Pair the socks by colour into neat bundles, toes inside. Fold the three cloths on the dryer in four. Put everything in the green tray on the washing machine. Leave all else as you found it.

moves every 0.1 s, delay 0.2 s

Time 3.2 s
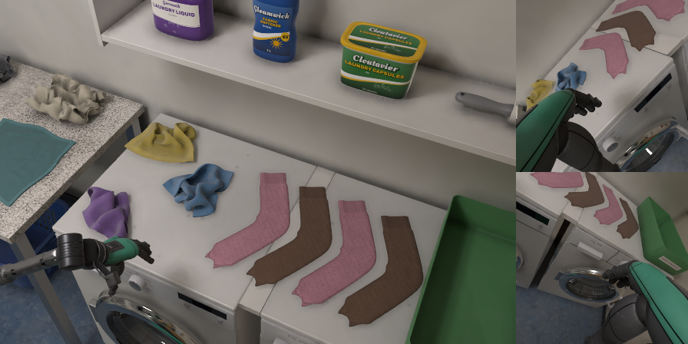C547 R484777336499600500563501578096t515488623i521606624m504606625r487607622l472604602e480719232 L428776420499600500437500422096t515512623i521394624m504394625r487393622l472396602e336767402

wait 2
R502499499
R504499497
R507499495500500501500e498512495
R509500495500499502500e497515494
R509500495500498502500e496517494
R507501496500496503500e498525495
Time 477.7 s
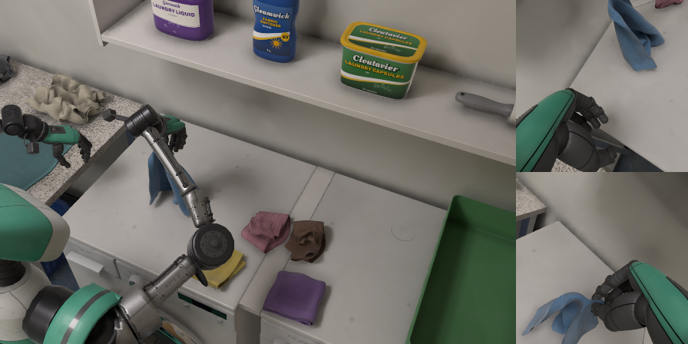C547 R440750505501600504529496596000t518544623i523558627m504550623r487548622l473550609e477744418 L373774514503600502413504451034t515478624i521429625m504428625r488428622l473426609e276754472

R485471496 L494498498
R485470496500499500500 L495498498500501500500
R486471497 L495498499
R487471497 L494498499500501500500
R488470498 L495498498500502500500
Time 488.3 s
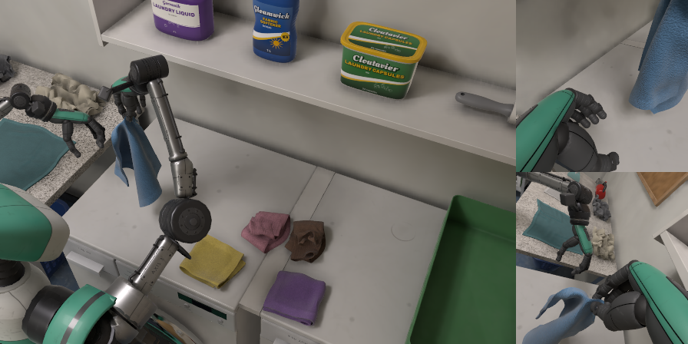C547 R424716496498600503431496573000t520544623i522559627m504547623r487547622l472549609e464729425 L386762514526590464418501443051t515486624i521420625m504420626r487419622l473417609e286753479

R499500497500488500500e497496500 L507496501496498497500e502501501
R499500497500488500500e499493498 L507496501495499497500e505501503
R500500497500488500500e499491496 L506496501495498497500
R500499497500489500500 L506496500496498498500
R500499498500491500500 L505496501497499498500
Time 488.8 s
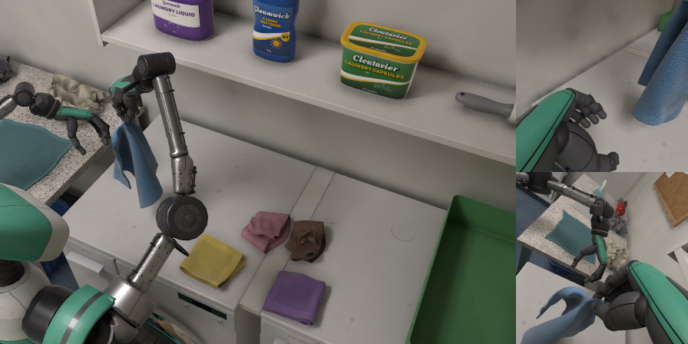C547 R424716495497600502417496556000t520544623i522559627m504547623r487547622l472549609e462727425 L390760515531585458419500441051t515486624i521420625m504420626r487419622l473417609e288753481

R499499498500493500500e496495501 L505497501498499498500
R500500499500495500500 L503498500498499498500
R500499499500497500500
L500499500
hold
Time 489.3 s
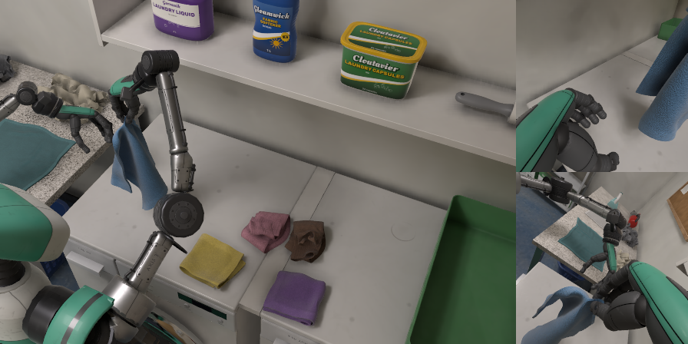C547 R424716494497600502411496545000t520544623i522559627m504547623r487547622l472549609e461724425 L392758515535582455421500439051t515486624i521420625m504420626r487419622l473417609e290754482

hold
hold
hold
hold
hold
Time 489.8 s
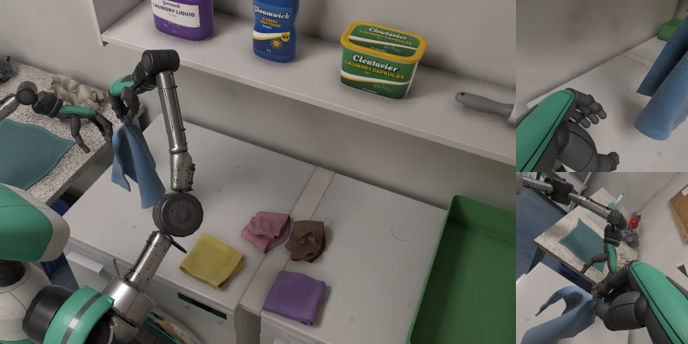C547 R424716494497600502410496544000t520544623i522559627m504547623r487547622l472549609e460724425 L392758515535582455421500439051t515486624i521420625m504420626r487419622l473417609e290754482

hold
hold
hold
hold
hold
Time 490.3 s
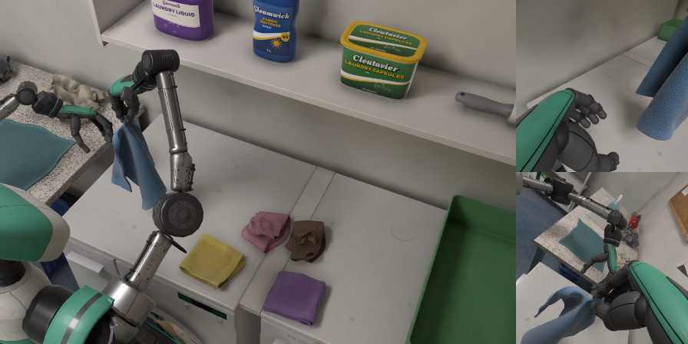C547 R424716494497600502410496544000t520544623i522559627m504547623r487547622l472549609e460724425 L392758515535582455421500439051t515486624i521420625m504420626r487419622l473417609e290754482

hold
hold
hold
hold
hold
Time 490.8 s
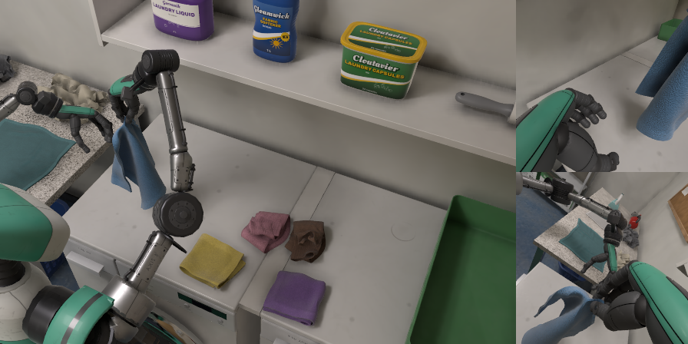C547 R424716494497600502410496544000t520544623i522559627m504547623r487547622l472549609e460724425 L392758515535582455421500439051t515486624i521420625m504420626r487419622l473417609e290754482

hold
hold
hold
hold
hold
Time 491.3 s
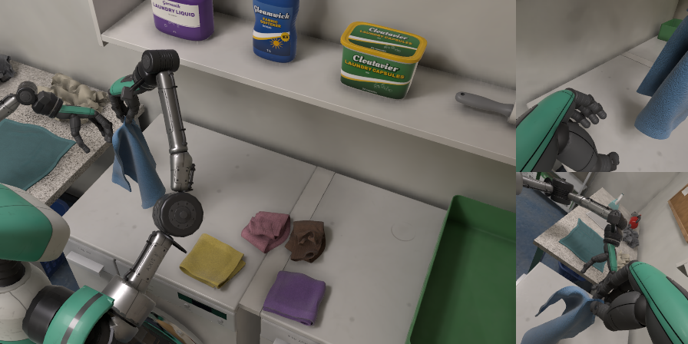C547 R424716494497600502410496544000t520544623i522559627m504547623r487547622l472549609e460724425 L392758515535582455421500439051t515486624i521420625m504420626r487419622l473417609e290754482

hold
hold
hold
hold
hold
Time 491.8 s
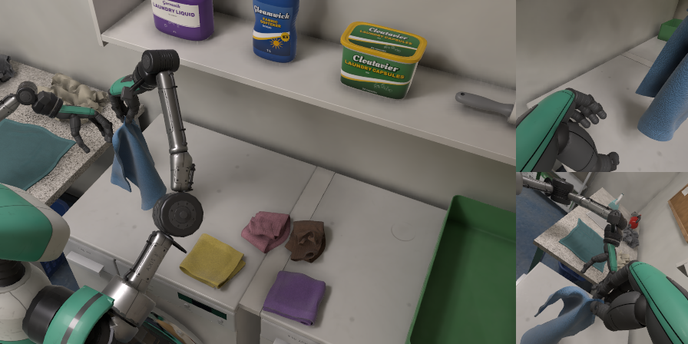C547 R424716494497600502410496544000t520544623i522559627m504547623r487547622l472549609e460724425 L392758515535582455421500439051t515486624i521420625m504420626r487419622l473417609e290754482

hold
hold
hold
hold
hold
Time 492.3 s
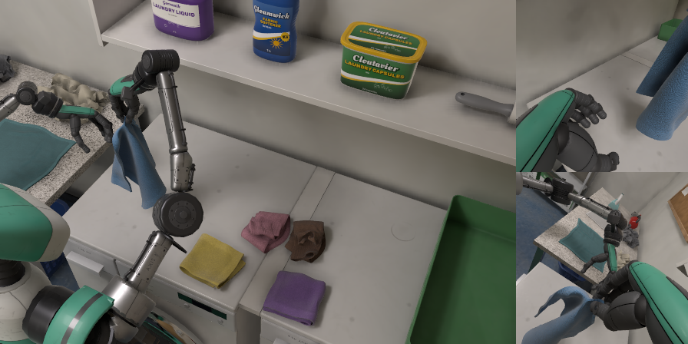C547 R424716494497600502410496544000t520544623i522559627m504547623r487547622l472549609e460724425 L392758515535582455421500439051t515486624i521420625m504420626r487419622l473417609e290754482

hold
L504500502499502500500t500498500i500502500m500502500r500502500l500501500
L508500504498503499500t500494500i500505500m500505500r500505500l500504500
L513500507497505498500i500505500m500505500r500505500
L517500509496507497500i500502500m500501500r500504500l500505500
R500500500 L521501511495508497500t501485498i500508499m500504499l500503500
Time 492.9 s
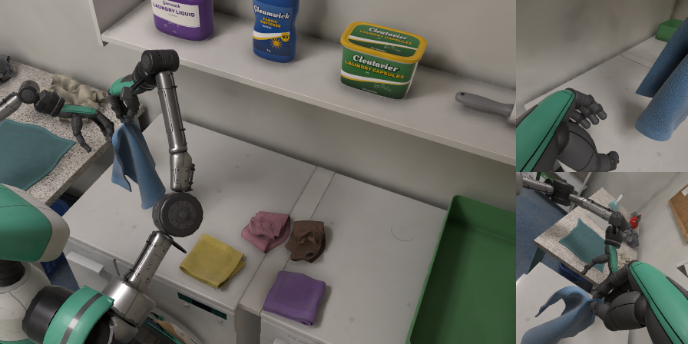C547 R424716494497600502410496544000t520544623i522559627m504547623r487547622l472549609e460724425 L394758516534581453419500441047t515484624i521422626m504422626r488421622l473419609e292754483

L524501510495508497500t500498500i500502500m500502500
L526502508495508497500t501489498i500507499m500505499
L526501505495508497500t500507501i500497500m500499500
L525502502495507497500m500499500
L524501500495506497500
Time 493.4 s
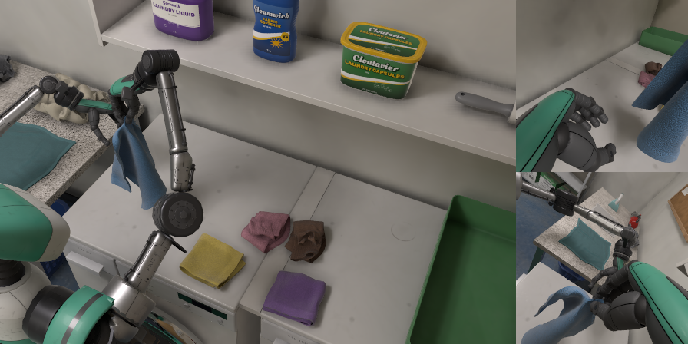C547 R424716494497600502410496544000t520544623i522559627m504547623r487547622l472549609e460724425 L404759520531575442412499452031t515474623i521429625m504427625r488425622l473423609e307756488

L524502498495506498500
L525502497496506498500
L526503496496505498500
L526504495496504498500e527496499
L524503493497504499500
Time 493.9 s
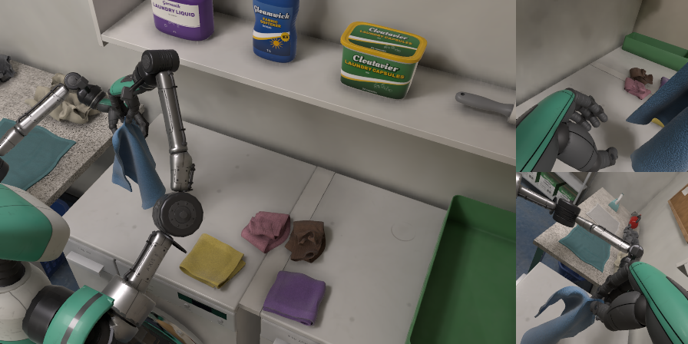C547 R424716494497600502410496544000t520544623i522559627m504547623r487547622l472549609e460724425 L416760520527568432407499463039t515480624i521426625m504426625r488425622l473423609e323756490

L520502493497503499500
L515502494498502499500
L511502495499501499500
hold
hold
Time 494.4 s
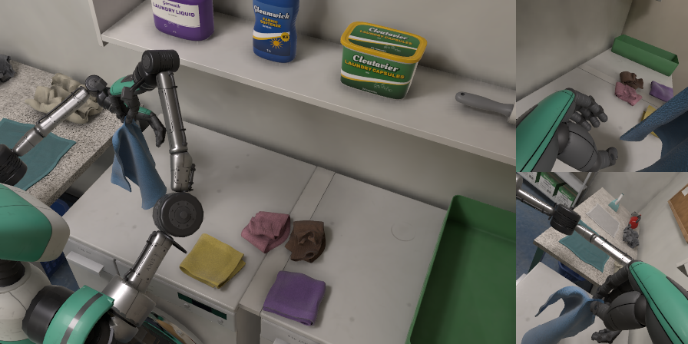C547 R424716494497600502410496544000t520544623i522559627m504547623r487547622l472549609e460724425 L427761517524563426405499469039t515480624i521426625m504426625r488425622l473423609e335755489

L500499500500500500500
hold
hold
hold
hold
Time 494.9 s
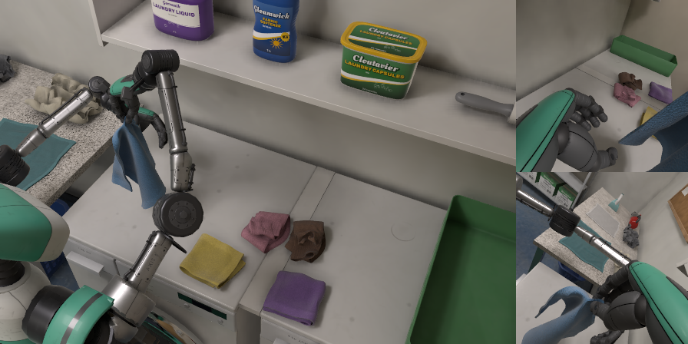C547 R424716494497600502410496544000t520544623i522559627m504547623r487547622l472549609e460724425 L429762516523563426405500470039t515480624i521426625m504426625r488425622l473423609e337755489

hold
hold
hold
hold
hold
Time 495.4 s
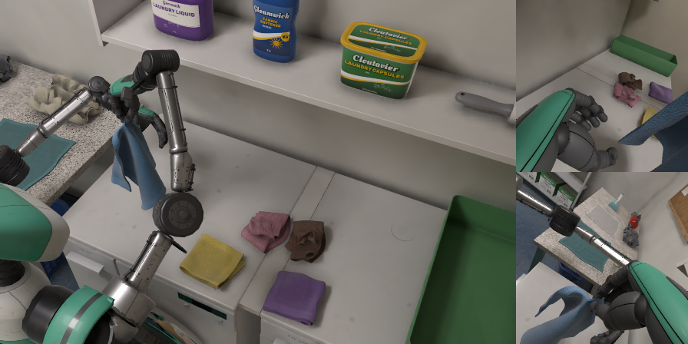C547 R424716494497600502410496544000t520544623i522559627m504547623r487547622l472549609e460724425 L429762516523563426405500470039t515480624i521426625m504426625r488425622l473423609e336755489

hold
hold
hold
hold
hold
